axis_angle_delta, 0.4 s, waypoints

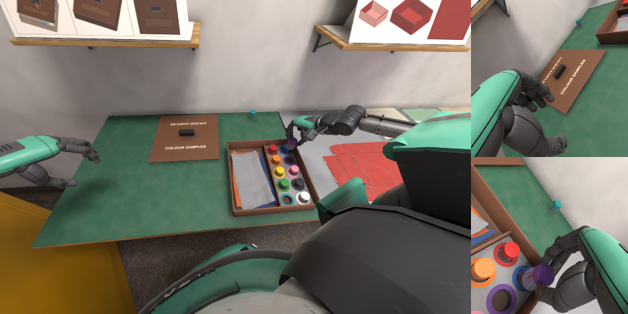R 355 -471 119, 8 -7 -99, 100 -3 8, 25, tips 15 26 124, 23 66 125, 7 65 126, -10 43 56, -22 42 51. L 455 163 227, 13 -20 -97, -54 81 -24, 50, tips 15 -14 124, 21 -79 126, 4 -79 125, -13 -79 122, -28 -82 109. Base. Head -30 48. Camera 108 -39 559, 51 -33 -79, -50 -87 5

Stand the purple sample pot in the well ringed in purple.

right position: -2.4 1.1 -2.3; rotation: 0.35 0.62 0.70 0.7; gripper: 1.0; thumb: 0.1 1.1 -0.3; index: -0.1 -0.5 -0.1; middle: 0.0 -0.5 -0.2; ring: 0.0 0.0 0.0; little: 0.1 -0.1 0.1
left position: 0.0 0.0 0.0; gripper: 5.0; thumb: 0.0 0.0 0.0; index: 0.0 0.0 0.0; middle: 0.0 0.0 0.0; ring: 0.0 0.0 0.0; little: 0.0 0.0 0.0
base: 0.0 0.0 0.0
head: 0.2 0.0
